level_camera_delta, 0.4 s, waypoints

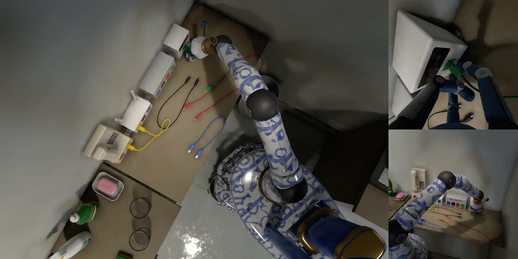R -35 1309 501, -52 81 26, 71 58 -40, 22, tips 0 29 102, 14 6 147, -12 7 146. Base. Camera 1360, -1 99 11, 100 1 0

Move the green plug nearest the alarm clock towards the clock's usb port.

R494502502497498508485t500500499i481494491m518492490 B500500500
